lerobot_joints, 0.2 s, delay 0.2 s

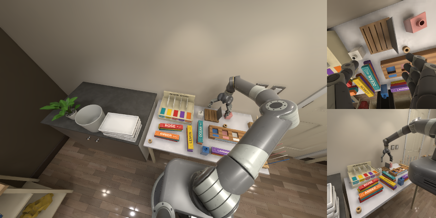R joints 41 70 52 67 -75 87 94, 693 -169 176, -13 5 -99, -33 -94 0, 126, tips 0 -76 176, 30 74 178, 0 74 178, -30 74 178. Torso joints 889. Base. Camera 12 173 950, 59 14 -79, 22 -97 0
{"j1.pos": 41.4, "j2.pos": 69.6, "j3.pos": 52.0, "j4.pos": 67.5, "j5.pos": -74.9, "j6.pos": 86.9, "j7.pos": 93.5, "grip.pos": 83, "thumb_x.pos": 0.0, "thumb_y.pos": -76.1, "thumb_z.pos": 175.6, "index_x.pos": 30.3, "index_y.pos": 73.7, "index_z.pos": 178.0, "middle_x.pos": 0.0, "middle_y.pos": 73.7, "middle_z.pos": 177.9, "ring_x.pos": -30.3, "ring_y.pos": 73.8, "ring_z.pos": 177.8, "t1.pos": 888.7, "forward.pos": 0.0, "left.pos": 0.0, "turn_left.pos": 0.0}

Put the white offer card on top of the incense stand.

{"j1.pos": 41.0, "j2.pos": 75.3, "j3.pos": 50.3, "j4.pos": 53.3, "j5.pos": -69.2, "j6.pos": 87.6, "j7.pos": 122.0, "grip.pos": 83, "thumb_x.pos": 0.0, "thumb_y.pos": -76.4, "thumb_z.pos": 175.5, "index_x.pos": 30.3, "index_y.pos": 74.0, "index_z.pos": 177.7, "middle_x.pos": 0.0, "middle_y.pos": 74.1, "middle_z.pos": 177.9, "ring_x.pos": -30.3, "ring_y.pos": 74.1, "ring_z.pos": 177.8, "t1.pos": 889.4, "forward.pos": 0.0, "left.pos": 0.0, "turn_left.pos": 0.0}
